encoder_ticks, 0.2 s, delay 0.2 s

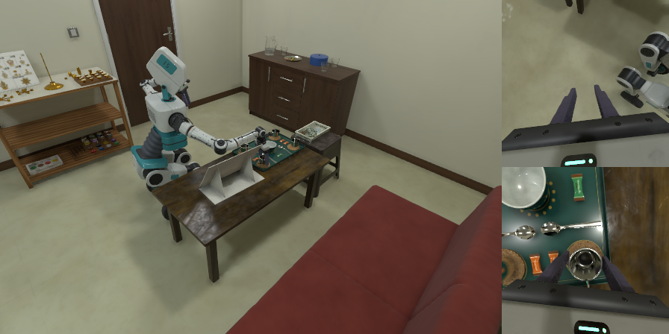R joints 56 58 -43 66 66 -88 5, 547 -520 39, 17 -2 -99, -9 -100 0, 80. L joints 109 90 -82 129 108 -95 -2, 336 329 219, 18 -19 -97, -71 -71 0, 45. Torso joints 25. Base. Camera -517 -1887 1245, 46 66 -59, 83 -56 2
2684,2706,1553,2801,2803,1051,2103,80,3287,3069,1111,3517,3280,966,2021,45,25,0,0,2048

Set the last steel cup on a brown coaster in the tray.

2724,2711,1561,2811,2803,1000,2105,80,3287,3069,1111,3516,3280,966,2021,45,25,0,0,2048
